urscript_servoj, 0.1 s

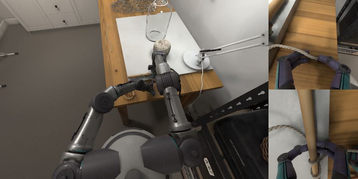R joints 104 0 -18 41 22 -65 168, 471 -222 770, 2 4 -100, -100 4 -2, 10, tips 0 -12 84, 8 9 84, -8 9 85. L joints 92 -19 56 51 -32 -28 44, 362 -206 760, 6 -69 -72, -100 -8 0, 16, tips 0 15 84, 8 -12 85, -8 -13 85. Torso joints 192. Camera 44 -13 1412, 47 -9 -88, -19 -98 0
servoj([1.8225, -0.0065, -0.3206, 0.7069, 0.3906, -1.1379, 2.9378]) # right
rq_move(223) # right
set_thumb([0.000, -0.012, 0.084]) # right
set_index([0.008, 0.009, 0.084]) # right
set_middle([-0.008, 0.009, 0.085]) # right
servoj([1.6070, -0.3304, 0.9830, 0.8879, -0.5626, -0.4842, 0.7742]) # left
rq_move(206) # left
set_thumb([0.000, 0.015, 0.084]) # left
set_index([0.008, -0.012, 0.085]) # left
set_middle([-0.008, -0.013, 0.085]) # left
set_torso([0.192])

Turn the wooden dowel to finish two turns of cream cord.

servoj([1.8213, -0.0065, -0.3206, 0.7055, 0.3906, -1.1380, 2.9382]) # right
rq_move(255) # right
set_thumb([0.000, -0.002, 0.077]) # right
set_index([0.008, 0.001, 0.080]) # right
set_middle([-0.008, 0.001, 0.080]) # right
servoj([1.6227, -0.3099, 0.9774, 0.9336, -0.5631, -0.4634, 0.7829]) # left
rq_move(182) # left
set_thumb([0.000, 0.018, 0.085]) # left
set_index([0.008, -0.016, 0.085]) # left
set_middle([-0.008, -0.017, 0.085]) # left
